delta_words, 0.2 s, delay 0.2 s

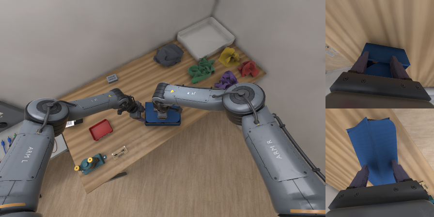R -2 791 281, 0 99 13, 0 13 -99, 66. L -128 869 294, 33 95 0, 0 0 100, 63. Base. Head 0 69. Camera 953, 0 93 36, 100 0 0

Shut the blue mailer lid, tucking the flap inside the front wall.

R right 1 down 25 away 17 tipnear 6 close 1 L down 11 tipleft 1 open 1 B500500500
